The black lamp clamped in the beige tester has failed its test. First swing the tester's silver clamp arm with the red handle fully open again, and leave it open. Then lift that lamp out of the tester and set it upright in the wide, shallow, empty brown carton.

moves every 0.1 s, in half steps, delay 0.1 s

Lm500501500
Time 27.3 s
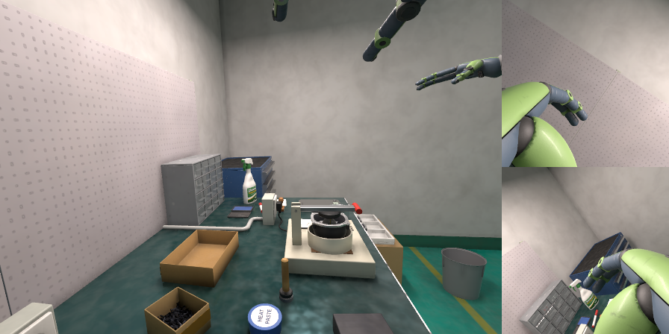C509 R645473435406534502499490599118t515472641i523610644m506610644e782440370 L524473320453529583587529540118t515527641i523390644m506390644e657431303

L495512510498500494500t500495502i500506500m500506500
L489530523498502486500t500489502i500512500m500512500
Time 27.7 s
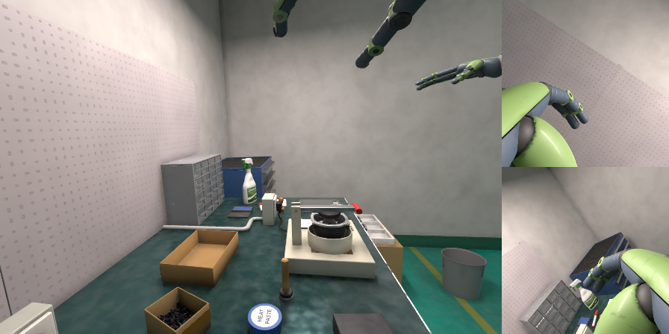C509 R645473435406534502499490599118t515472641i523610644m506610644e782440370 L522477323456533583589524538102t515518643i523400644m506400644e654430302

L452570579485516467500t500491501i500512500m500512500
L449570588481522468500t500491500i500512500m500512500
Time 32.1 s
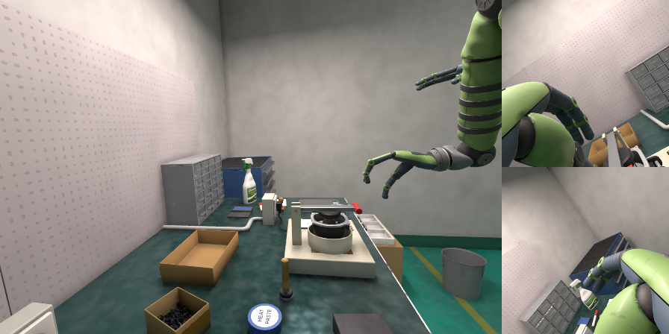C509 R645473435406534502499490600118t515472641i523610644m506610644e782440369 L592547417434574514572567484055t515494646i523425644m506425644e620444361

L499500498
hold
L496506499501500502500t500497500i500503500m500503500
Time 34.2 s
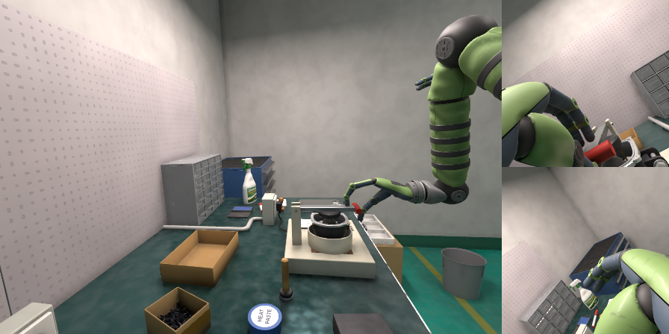C509 R645473435406534502499490600118t515472641i523610644m506610644e782440370 L576565420425564516563577487048t515491646i523427644m506428644e618460382

L497480499499500498500i500501500
L496458499498500494500t500493501i500506499m500503499
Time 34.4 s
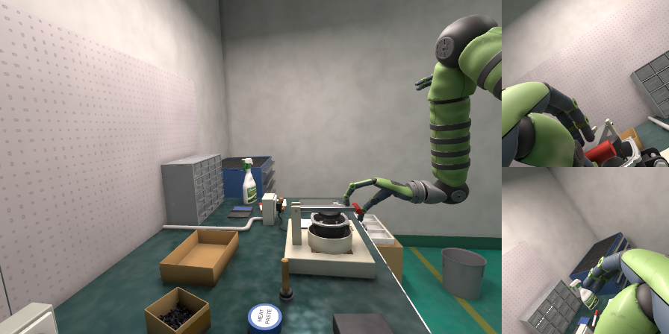C509 R645473435406534502499490600118t515472641i523610644m506610644e782440370 L576564420425565516563576487048t515491646i523427644m506428644e618459381

L487428500499500490500t500499500i500503500m500502500
L479406501498500488500t500494501i500504499m500502499
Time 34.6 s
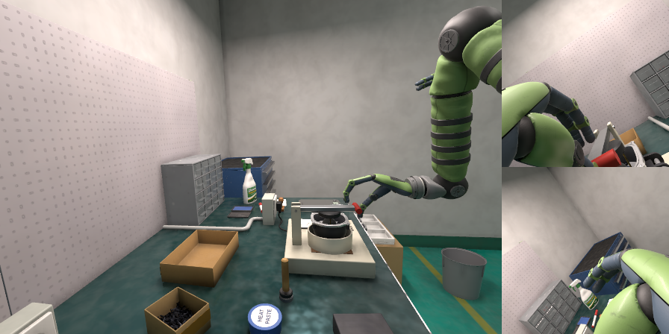C509 R645473435406534502499490600118t515472641i523610644m506610644e782440370 L576559421427567515565574486045t515490646i523431644m506430643e617454375

L461388504498498486500
L447382507497498484500t500493501
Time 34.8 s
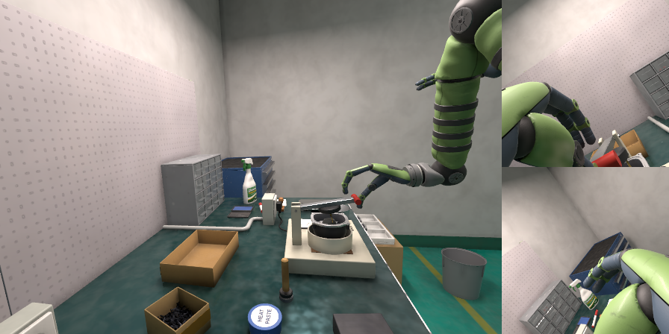C509 R645473435406534502499490600118t515472641i523610644m506610644e783440370 L574550421430570514568571486045t515492646i523432643m506430643e615447364

L430384511496500482500
L416392513496500482500
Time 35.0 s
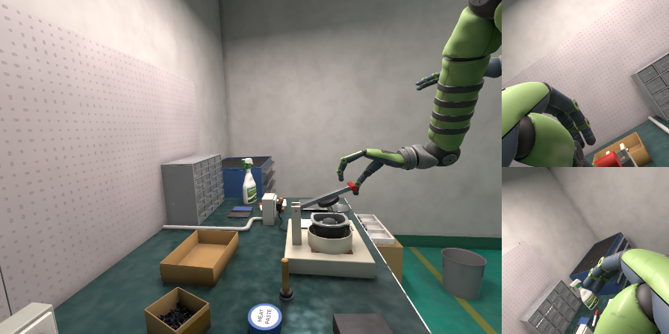C509 R645472435406534502499490600118t515472641i523610644m506610644e783440370 L569539422434574513572567485045t514491646i523433643m506430643e612441352

L402402516498500482500
L394412518498500482500
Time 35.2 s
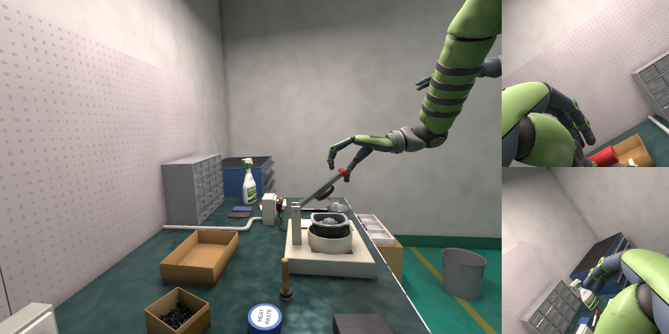C509 R645473435406534502499490599118t515472641i523610644m506610644e782440370 L562531423439578512576563484041t515488647i523433643m506430643e609438342

L384428519498500482500t500500499i500498501m500500501
L379442521496500482500
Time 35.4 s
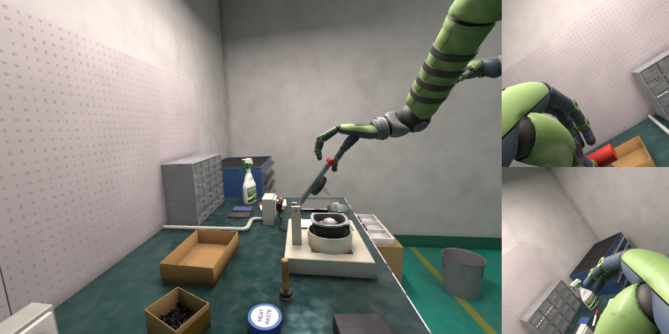C509 R645473435406534502499490599118t515472641i523610644m506610644e782440370 L552524425443582511580558484040t515487647i523432643m506430643e606437336

L375456522497500484500t500502499
L375470522497500484500i500499500
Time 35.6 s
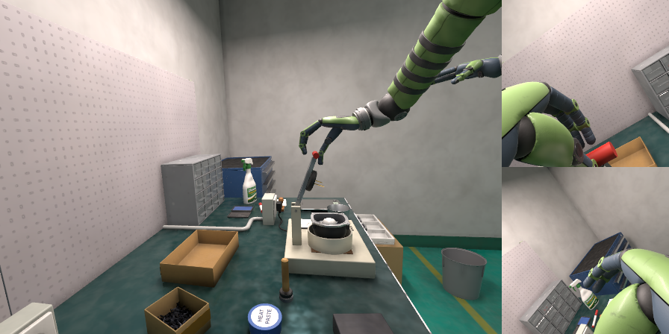C509 R645473435406534502499490600118t515472641i523610644m506610644e782440370 L541520427448585510583553483041t515487646i523431644m506430644e604438334

L389486520499502485500
L408498516500502487500t500503500
